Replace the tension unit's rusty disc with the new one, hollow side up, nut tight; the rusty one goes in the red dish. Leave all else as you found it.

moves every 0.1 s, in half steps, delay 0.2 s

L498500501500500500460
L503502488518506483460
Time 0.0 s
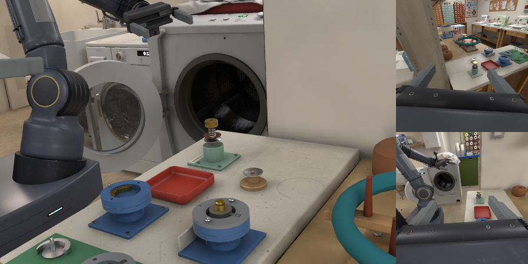C519 R437522403544515588589502455110e353484394 L481530537554518418416514448110e394483544

R498498501 L509504467547514459460
L515506451568522438500
L516510449577530432500
L515510447577536432460
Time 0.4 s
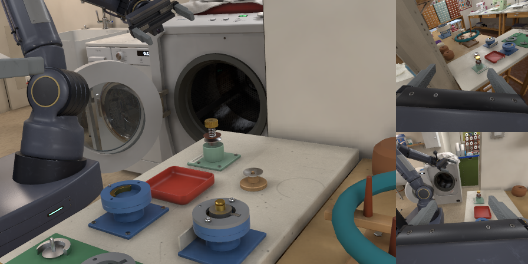C519 R437522403544515588589502455110e353484394 L483531530552528419421551467095e388485544

L517510446578542431462
L517510446577548434500
L516510449575552437500
L517512446573558438500
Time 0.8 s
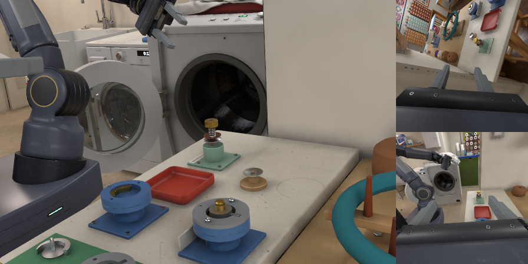C519 R437522403544515588589502455110e353484394 L487534518547549426458586530042e384488548

L517512446570562442500
L515512447569568444500
L514514449566572448500
L516514449565578450500
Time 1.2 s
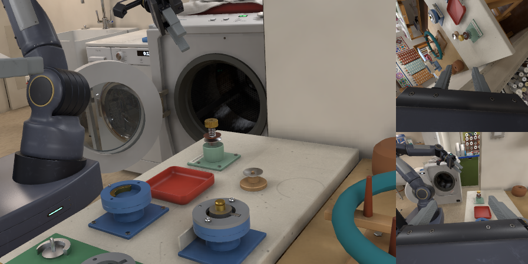C519 R437522403544515588589503455110e353484394 L490537506540566437520561577042e390488553

L516514449562580454500
L514516449560584457500
L512518450558586463500
R498500501 L514518449555590466500
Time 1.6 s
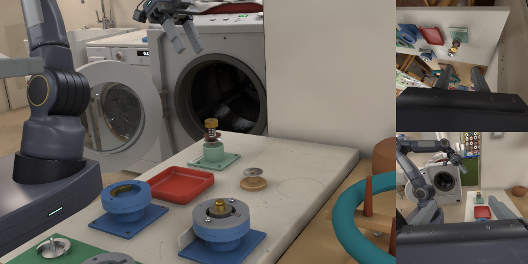C519 R437522403544515588589503455110e353484394 L494540495531581451579506560042e404486554

L514520449553594471500
L513522452548596476500
L512524455545600479500
L512528455543602483500
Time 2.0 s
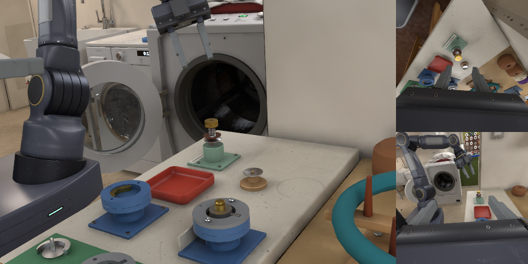C519 R437522403544515588589503455110e353484394 L498545484521592467596474489042e421482547

L511532457541602488500
L509538463537604494500
L507544468532606498500
L503548479529604502500
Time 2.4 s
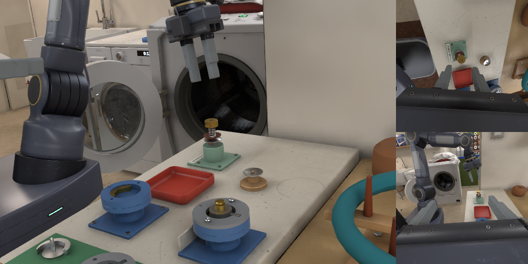C519 R437522403544515588589503455110e353484394 L500552474509598485555482418042e436479533

L502546490525596506500
L498532496516566506500
L498514501505528502500
hold
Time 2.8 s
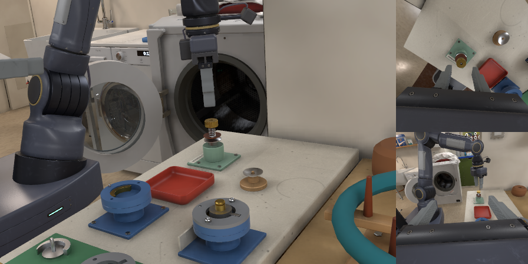C519 R437522402544515588589503455110e353484394 L501562471500600500491500400042e446481523

hold
hold
hold
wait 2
L496498502
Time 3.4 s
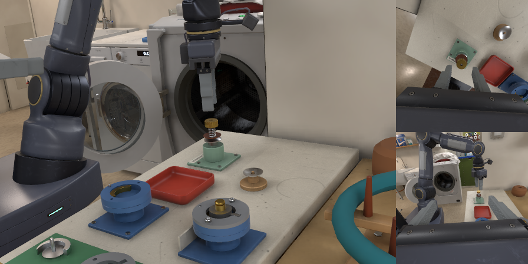C519 R437522403544515588589503455110e353484394 L501562471500600500488500401042e446481522

hold
hold
L501500502500502500500
L501516502500510500500
L499534503500518500500
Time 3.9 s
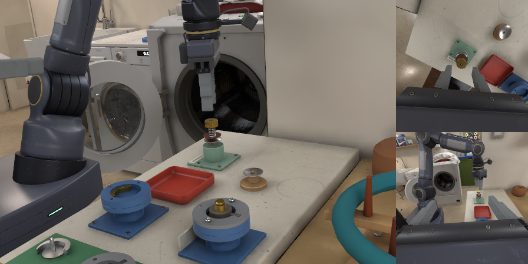C519 R437522403544515588589503455110e353484394 L501562471500600500488500401042e446481523

L499540503502520499500
L499536503500518500500
L498522501500512500500
hold
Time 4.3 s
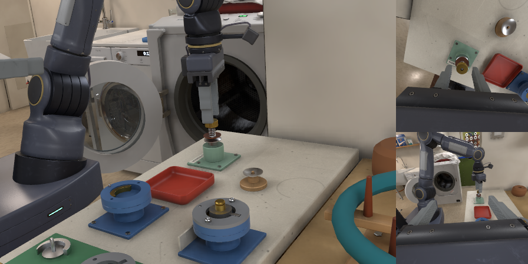C519 R437522403544515588589503455110e353484394 L501570471500600500474500403042e448481521

hold
hold
L498498501499500498460
L498498501499500498460
L499498503500500500460
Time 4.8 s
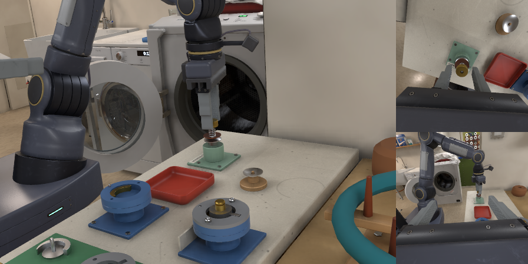C519 R437522403544515588589503455110e353484394 L501571471500600500472500404042e448482521

hold
hold
L498500501500500500469
hold
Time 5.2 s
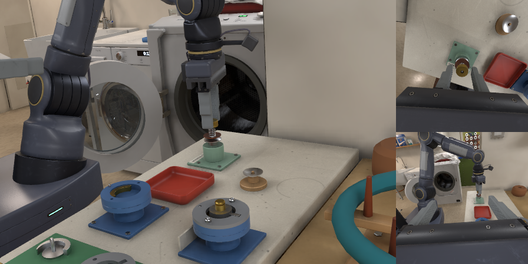C519 R437522403544515588589503455110e353484394 L501571471500600500472500404025e448482521

hold
L498500501500474500500
L498500501498426501500
L498500501498394501500
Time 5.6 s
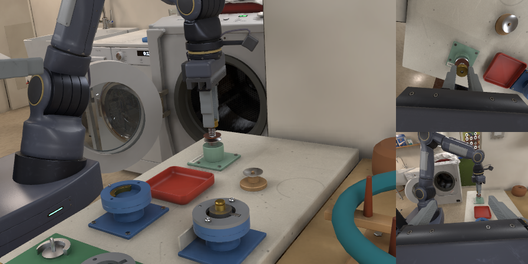C519 R437522403544515588589503455110e353484394 L501571471500600500480500402022e448481521

L498500501498382501500
L498500501498380501500
L498500501498384501500
L499500503498384501500
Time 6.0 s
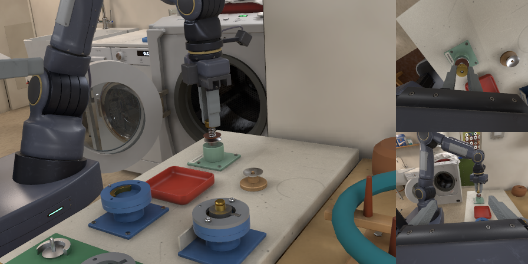C519 R437522403544515588589503455110e353484394 L501571471500600500560500420022e447481519

L499500503498384501500
L499500503498384501500
L498500501498380501500
L498500501498382501500
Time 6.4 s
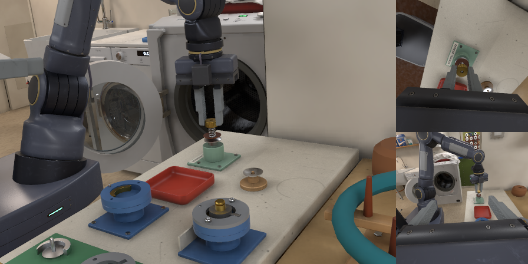C519 R437522402544515588589503455110e353484394 L501571471500600500600500496022e446480517

L498500501498384501500
L498500501498382501500e490496483
L498500501498384501500
L498500501498384501500
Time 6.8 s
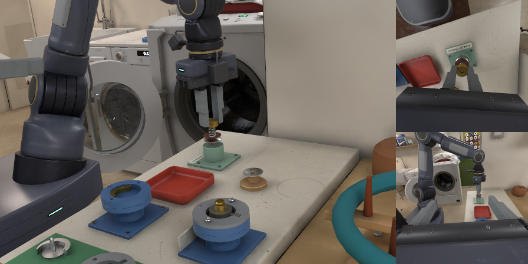C519 R437522403544515588589503455110e353484394 L501571471500600500566500576022e444480515

L498500501498382501500
L498500501498382501500
L498500501498384501500
L498500501498382501500
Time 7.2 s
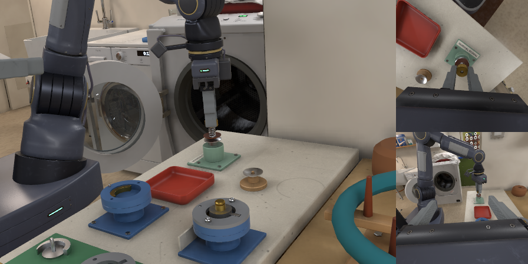C519 R437522403544515588589503455110e353484394 L501571471500600501484499599022e442479512

L498500501498384501500e487496475
L498500501498380501500
L498500501497380499500
L498500501497382499500
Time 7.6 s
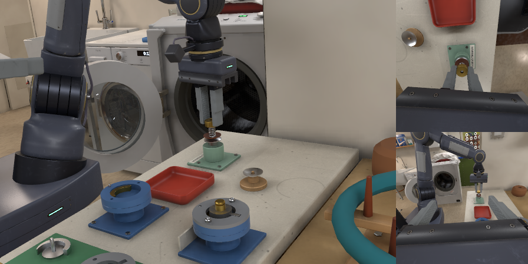C519 R437522403544515588589503455110e353484394 L501571471500600501413499549022e440478506

L498500501497384499500
L498500501497408499500
L498500501500458500500
L498500501500490500500
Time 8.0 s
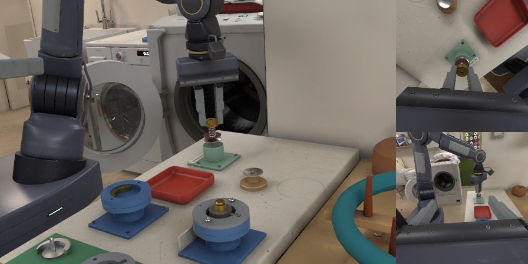C519 R437522403544515589589503455110e353484394 L501571471500600500405500470022e437478501

hold
hold
L498488501
L502476499
L525466493
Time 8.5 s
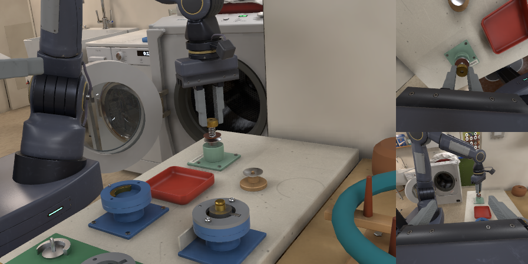C519 R437522403544515588589503455110e353484394 L501571471500600500406500466022e436478501

L554460484499498498500
L594482475
L597524471499498498500
L564530482
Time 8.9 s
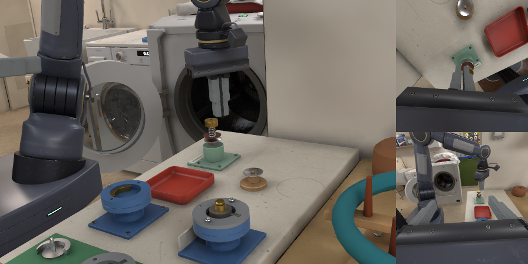C519 R437522403544515588589502455110e353484394 L511567468500600500406500465000e442481494

L518512496
hold
L499498503500500500500
hold
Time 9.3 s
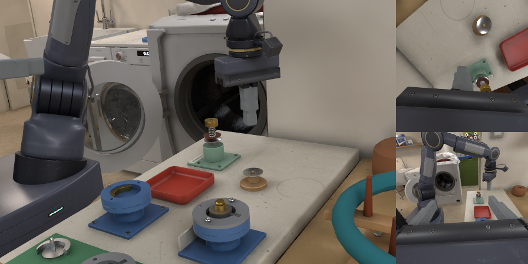C519 R437522403544515588589502455110e353484394 L519571465500600500407500464000e448486488

hold
hold
L496490502500550500540
L496482502500600500540
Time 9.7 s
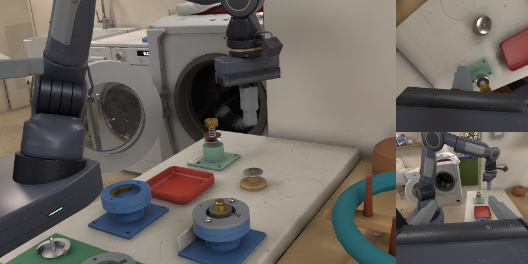C519 R437522403544515588589503455110e353484394 L520571465500600500407500464000e449486488

L497480503500616500540
L494482505500616500540
L489482505500618500528
L486484504499620498500
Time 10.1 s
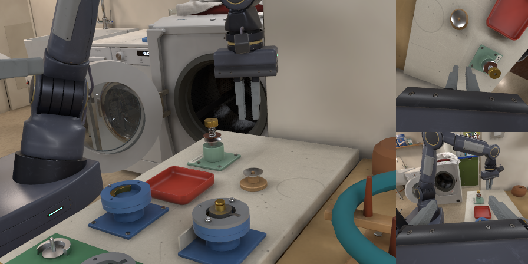C519 R437522403544515588589503455110e353484394 L519567466500600500409500542029e451484496

L485490505499618498500
L484492507502616499500
L483494506502616499500
L481496507500618500500
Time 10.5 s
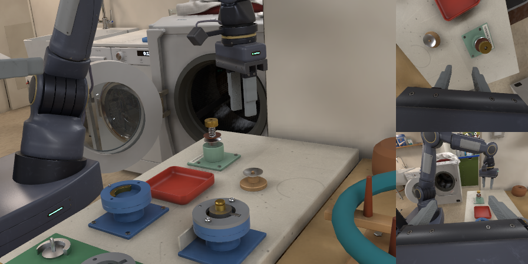C519 R437522403544515589589503455110e353484394 L516565467500600500477500597042e451483504

L482496508500618500500
L479498507502618499500
L481500507502618499500
L481498507500616500500
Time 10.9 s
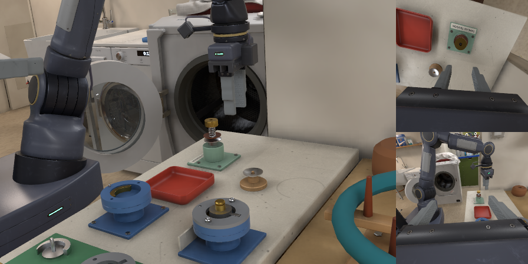C519 R437522403544515589589503455110e353484394 L512564468500600500562500578042e451482511

L481498507500616500500
L481498507502616499500
L481500507502616499500
L479500507500618500500
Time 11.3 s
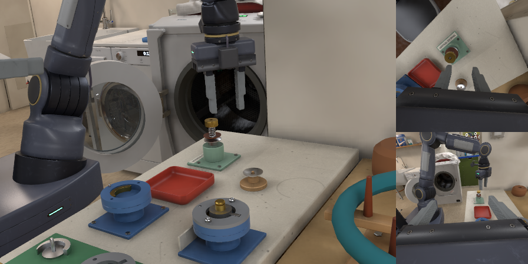C519 R437522403544515589589503455110e353484394 L508564469500600500600500502042e450482516

L481498507500618500500
L481498507500616500500
L481500507500616500500
L482504508501616497500
